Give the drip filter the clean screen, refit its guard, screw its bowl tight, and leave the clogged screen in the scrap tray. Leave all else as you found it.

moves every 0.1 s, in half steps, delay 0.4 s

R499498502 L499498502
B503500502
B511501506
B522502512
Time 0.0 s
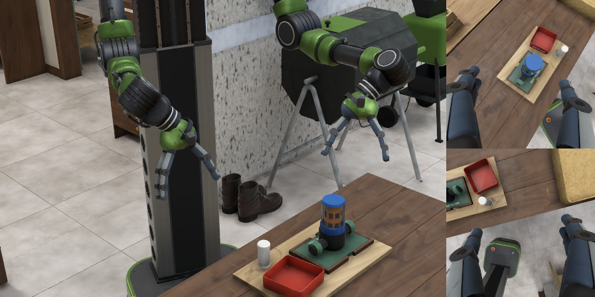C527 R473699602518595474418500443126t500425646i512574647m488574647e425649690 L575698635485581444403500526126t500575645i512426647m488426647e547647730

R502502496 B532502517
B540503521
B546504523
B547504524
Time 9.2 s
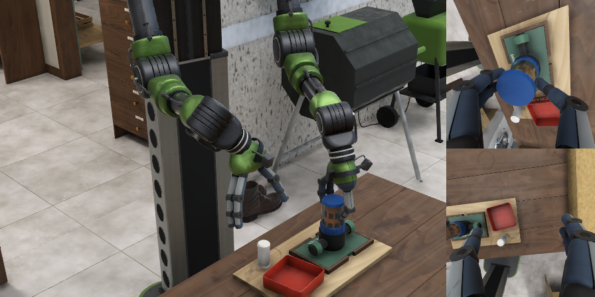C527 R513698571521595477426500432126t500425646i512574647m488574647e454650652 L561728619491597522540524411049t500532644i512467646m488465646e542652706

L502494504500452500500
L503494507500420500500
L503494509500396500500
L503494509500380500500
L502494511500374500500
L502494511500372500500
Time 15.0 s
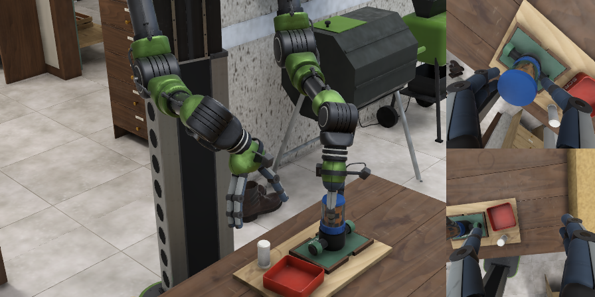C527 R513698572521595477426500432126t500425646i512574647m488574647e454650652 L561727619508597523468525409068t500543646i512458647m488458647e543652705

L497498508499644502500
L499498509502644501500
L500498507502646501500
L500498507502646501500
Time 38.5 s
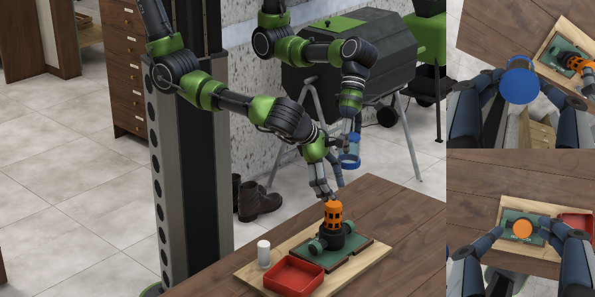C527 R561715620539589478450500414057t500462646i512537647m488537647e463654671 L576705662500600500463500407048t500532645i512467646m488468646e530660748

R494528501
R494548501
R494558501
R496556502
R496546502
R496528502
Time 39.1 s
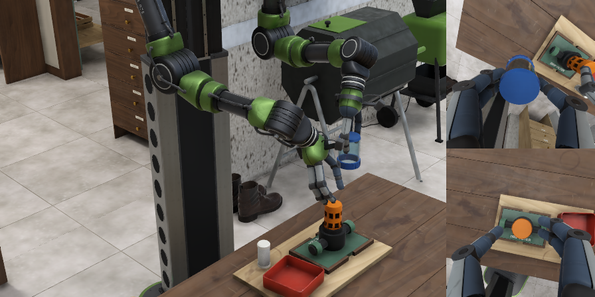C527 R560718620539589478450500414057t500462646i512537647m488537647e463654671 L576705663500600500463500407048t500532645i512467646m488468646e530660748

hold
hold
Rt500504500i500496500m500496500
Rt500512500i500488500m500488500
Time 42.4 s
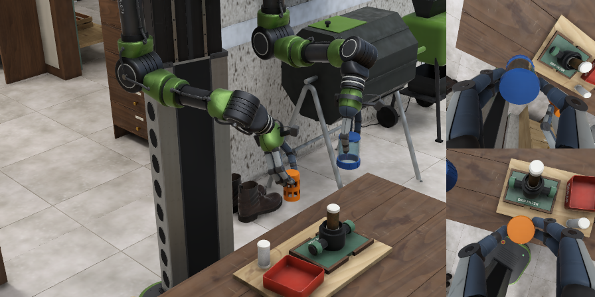C527 R535721644540589481457500410036t500473645i512526646m488526646e437660691 L576705663500600500463500407048t500532645i512467646m488468646e531660747

R497542501
R499528502t500507498i500495499m500494499
R499516502t500502500i500498500m500498500
R499508502t500499500i500501500m500501500
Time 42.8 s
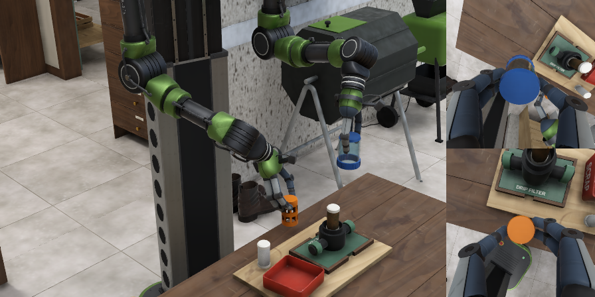C527 R534740645540589481457500410036t500473645i512526646m488526646e440660689 L576705662500600500463500407048t500532645i512467646m488468646e531660747

Rt500498500i500502500m500502500
Rt500497500i500503500m500503500
Rt500496500i500504500m500504500
Rt500491500i500508500m500508500
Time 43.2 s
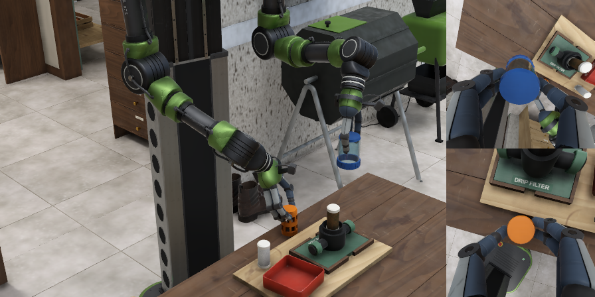C527 R534746645540589480457500410036t500473645i512526647m488527647e442660688 L576705662500600500463500407048t500532645i512467646m488468646e531660747

hold
Ri500505500m500505500
hold
hold
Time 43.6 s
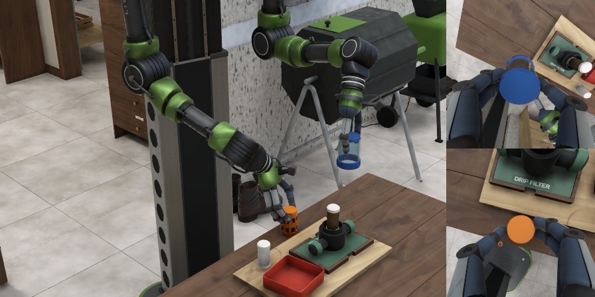C527 R534747645540589481457500410043t500470645i512530647m488530647e442660687 L576705662500600500463500407048t500532645i512467646m488468646e531660747

Ri500501500
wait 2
R499488502
R499472502
R500446500
R501424498
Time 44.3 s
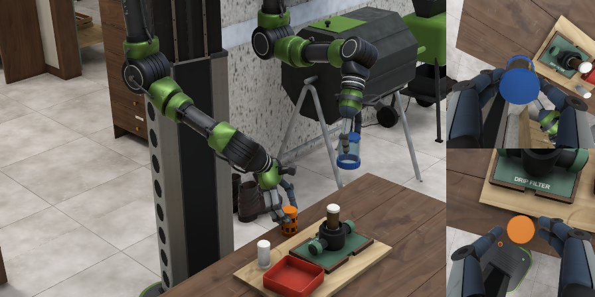C527 R534747645540589481457500410057t500462645i512537647m488536647e442660687 L576705662500600500463500407048t500532645i512467646m488468646e531660747

R510408490
R521402480t500504500i500496500m500496500
R540410460500504500500t500503500i500498500m500498500
R559422443500506500500t500506499i500495499m500495499
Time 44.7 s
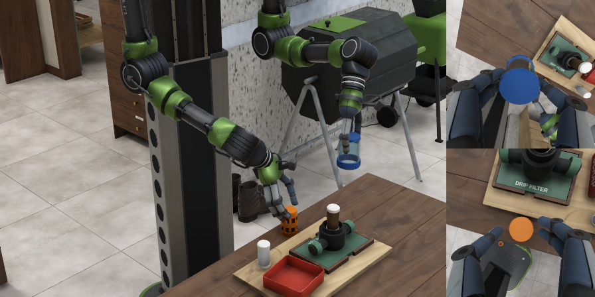C527 R535741645541589481457500410057t500462645i512537647m488536647e441660688 L576705662500600500463500407048t500532645i512467646m488468646e531660747

R577444427500508500500t500501500i500499500m500499500
R585464418500508500500t500504500i500496500m500496500
R587478416500508500500t500500501i500500501m500500501
R579486423500508500500i500499500
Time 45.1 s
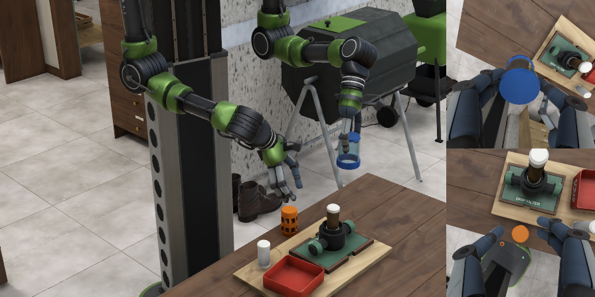C527 R539726641540589480456500410052t500465645i512535647m488534647e440660689 L576705663500600500463500407048t500532645i512467646m488468646e531660747

R561490443t500499500 L498498503
R540492462500504500500
R521496480
R508496491498502499500m500499499
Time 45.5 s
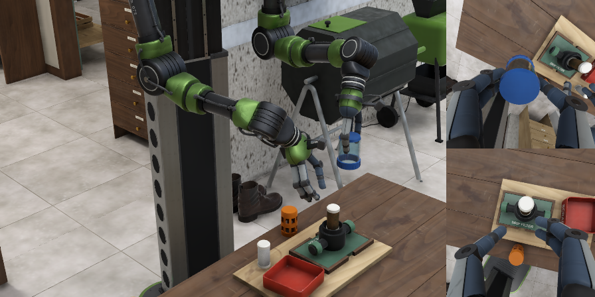C527 R553721627539589479452500412047t500467646i512532647m488532647e453658678 L576705662500600500463500407048t500532645i512467646m488468646e531660747

hold
hold
hold
hold
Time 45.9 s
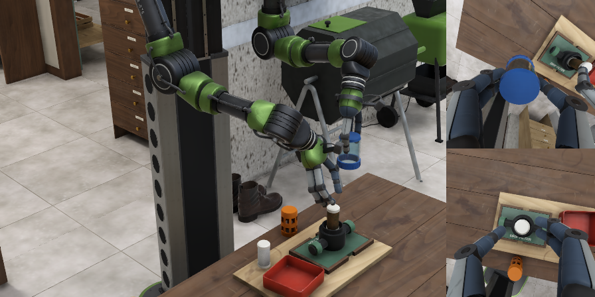C527 R560720621538590478450500413048t500467645i512532647m488533647e462654671 L576705663500600500463500407048t500532645i512467646m488468646e530660748

hold
R499508502
R499520502
R499534502
R499544502
R499542502
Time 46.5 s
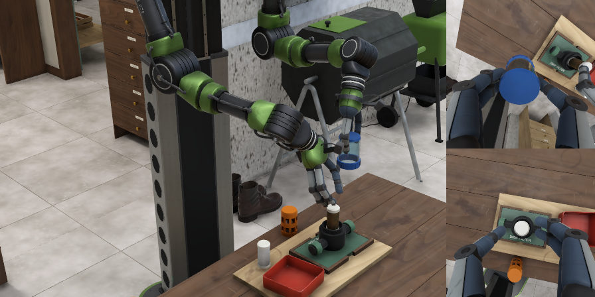C527 R560720620539589477450500414047t500467645i512532647m488531646e463654671 L576705663500600500463500407048t500532645i512467646m488468646e530660748

R499534502
R498520503
R497508501500500500500
R496502502
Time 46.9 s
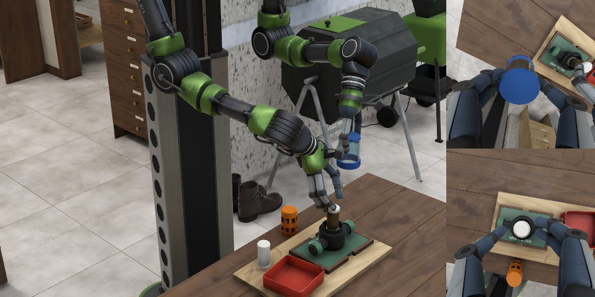C527 R560724620539589477450500414047t500467645i512532647m488531646e464653670 L576705663500600500463500407048t500532645i512467646m488468646e530660748

Rt500504500i500496500m500496500
Rt500512500i500488500m500489500
R499500502t500512500i500488500m500488500
Rt500512500i500488500m500488500
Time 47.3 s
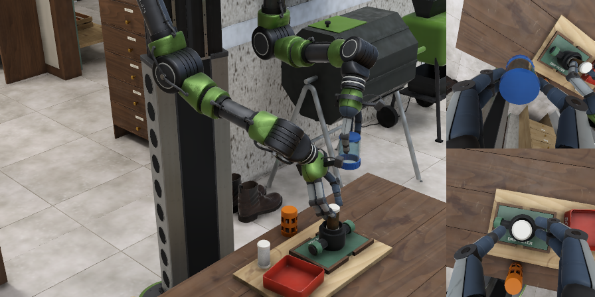C527 R560729620539589477450500414047t500467645i512532647m488531646e465653669 L576705663500600500463500407048t500532645i512467646m488468646e530660748

Rt500503500i500499500m500499500
Rt500503498i500498498m500499499
Rt500506497i500495498m500497498
Rt500508497i500493498m500495498
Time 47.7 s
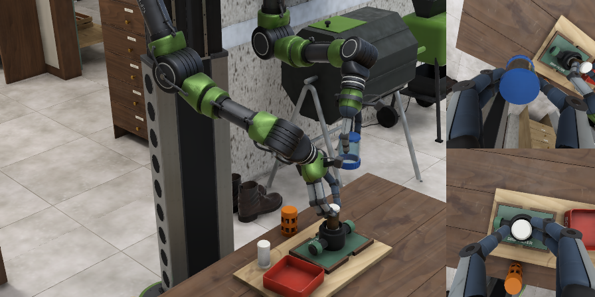C527 R560729620539589477450500414030t500476646i512523647m488523646e465653669 L576705663500600500463500407048t500532645i512467646m488468646e530660748

Rt500507498
Ri500493498m500495499
hold
hold
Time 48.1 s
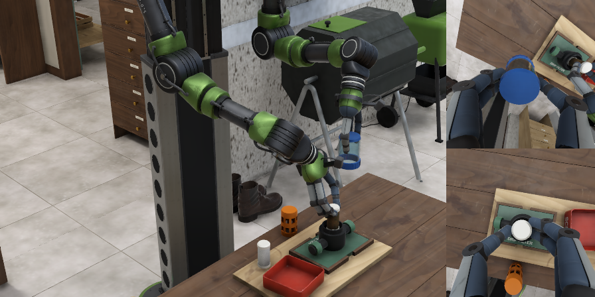C527 R560729620539589477450500414025t500479645i512521646m488521646e465653669 L576705663500600500463500407048t500532645i512467646m488468646e530660748

R497486501
R497472501
R493450495500502500500
R487436487500504500500
R467452460500510500500
R447482432500518500500
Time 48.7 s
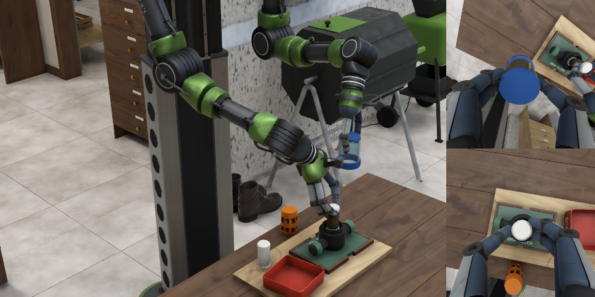C527 R560729620539589477450500414024t500480645i512521646m488520646e465653669 L576705663500600500463500407048t500532645i512467646m488468646e530660748

R430510411500522500500
R425522400500526500500
R424526399500526500500
R424528399500526500500
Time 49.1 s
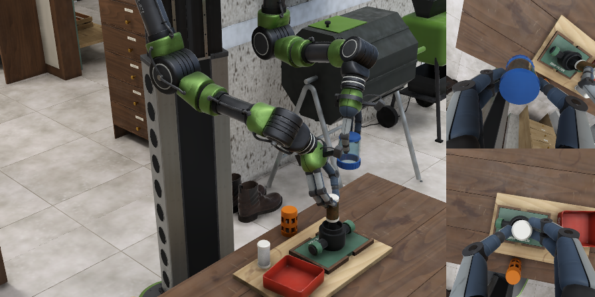C527 R559720618538589477448500415024t500480645i512521646m488520646e463654670 L576705663500600500463500407048t500532645i512467646m488468646e530660748

R426532403500526500500
R430542408500526500500
R447560432
R466576457497510501500
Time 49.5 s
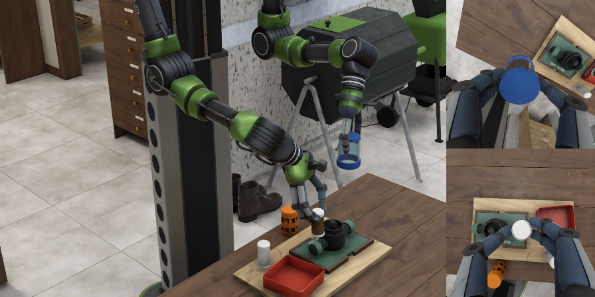C527 R547723602535590472437500423024t500480645i512521646m488520646e459654667 L576705663500600500463500407048t500532645i512467646m488468646e530660748

R484574481
R492560494
R497540501
R498526503t500505499i500494499m500496499
